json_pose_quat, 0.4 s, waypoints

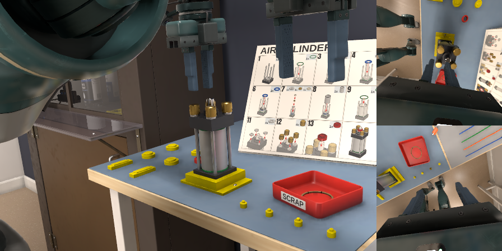R 361 -248 251, 1 0 -100, -23 -97 0, 78. L 425 29 216, 0 0 -100, 99 -12 0, 26. Base. Camera -113 -530 310, 65 73 -22, 73 -68 -8
{"right": {"position": [0.361, -0.248, 0.251], "rotation": [0.001, 0.993, -0.118, 0.005], "gripper": 0.078}, "left": {"position": [0.425, 0.029, 0.216], "rotation": [0.000, -0.748, -0.664, -0.002], "gripper": 0.026}, "base": [0.000, 0.000, 0.000]}

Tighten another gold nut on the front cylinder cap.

{"right": {"position": [0.362, -0.247, 0.251]}, "left": {"position": [0.424, 0.047, 0.215], "rotation": [-0.003, -0.403, -0.915, -0.002]}, "base": [-0.001, 0.000, 0.000]}
